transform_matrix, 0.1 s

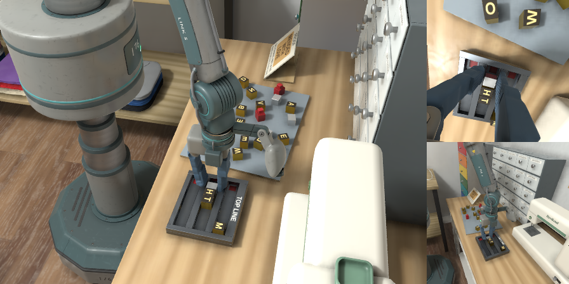R 423 -388 795, 1 0 -100, 99 -16 1, 28. Camera 489 -1059 1581, -8 71 -70, 100 9 -2
matrix: 0.164 0.986 0.006 0.423 0.987 -0.164 -0.002 -0.388 -0.001 0.006 -1.000 0.795; gripper: 0.028

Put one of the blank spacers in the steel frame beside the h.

matrix: 0.164 0.986 0.006 0.424 0.987 -0.164 -0.002 -0.389 -0.001 0.006 -1.000 0.798
